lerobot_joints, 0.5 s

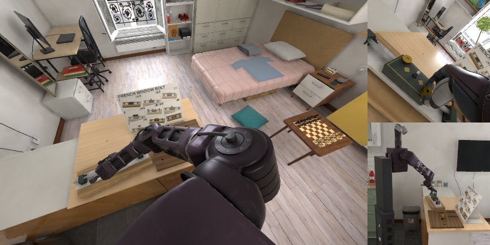R joints 53 1 -100 60 20 -68 105, 516 43 112, 0 0 -100, 95 -32 0, 12, tips 11 22 104, 14 57 106, 5 36 57, -8 33 51, -18 33 46. Torso joints 920. Base. Head -48 55. Camera 100 -53 810, 38 -43 -82, -74 -67 0
{"j1.pos": 52.6, "j2.pos": 1.5, "j3.pos": -100.2, "j4.pos": 59.6, "j5.pos": 20.0, "j6.pos": -67.9, "j7.pos": 104.7, "grip.pos": 15, "thumb_x.pos": 11.1, "thumb_y.pos": 22.1, "thumb_z.pos": 104.5, "index_x.pos": 14.1, "index_y.pos": 56.6, "index_z.pos": 105.5, "middle_x.pos": 5.1, "middle_y.pos": 36.4, "middle_z.pos": 56.6, "ring_x.pos": -8.0, "ring_y.pos": 33.4, "ring_z.pos": 51.0, "little_x.pos": -17.7, "little_y.pos": 32.7, "little_z.pos": 46.5, "t1.pos": 919.8, "forward.pos": 0.0, "left.pos": 0.0, "turn_left.pos": 0.0, "pan.pos": -47.9, "tilt.pos": 55.0}

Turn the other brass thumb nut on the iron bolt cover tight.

{"j1.pos": 66.3, "j2.pos": 9.4, "j3.pos": -124.5, "j4.pos": 63.6, "j5.pos": 33.6, "j6.pos": -16.9, "j7.pos": 64.5, "grip.pos": 17, "thumb_x.pos": 10.3, "thumb_y.pos": 20.1, "thumb_z.pos": 104.4, "index_x.pos": 14.8, "index_y.pos": 55.4, "index_z.pos": 105.1, "middle_x.pos": 5.1, "middle_y.pos": 36.4, "middle_z.pos": 57.5, "ring_x.pos": -8.0, "ring_y.pos": 33.4, "ring_z.pos": 51.2, "little_x.pos": -17.5, "little_y.pos": 32.7, "little_z.pos": 46.7, "t1.pos": 920.3, "forward.pos": -0.1, "left.pos": 0.1, "turn_left.pos": 0.0, "pan.pos": -47.9, "tilt.pos": 55.0}
